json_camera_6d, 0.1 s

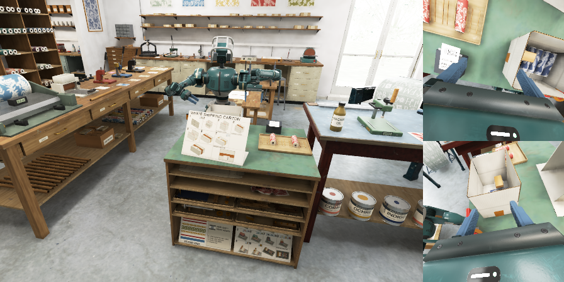R -123 -318 1902, 84 53 8, -19 43 -88, 70. L 323 -311 1834, -6 98 18, -98 -9 16, 110. Base. Camera 786, 1 -90 -44
{"right": {"position": [-0.123, -0.318, 1.902], "rotation": [0.501, -0.730, -0.465, -0.189, 0.432, -0.882], "gripper": 0.070}, "left": {"position": [0.323, -0.311, 1.834], "rotation": [-0.174, 0.164, -0.971, -0.983, -0.085, 0.162], "gripper": 0.110}, "base": [0.000, 0.000, 0.000]}

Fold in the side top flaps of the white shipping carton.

{"right": {"position": [-0.109, -0.295, 1.910], "rotation": [0.501, -0.730, -0.466, -0.187, 0.434, -0.881], "gripper": 0.070}, "left": {"position": [0.280, -0.301, 1.839], "rotation": [-0.181, 0.164, -0.970, -0.982, -0.088, 0.168], "gripper": 0.110}, "base": [0.000, 0.000, 0.000]}
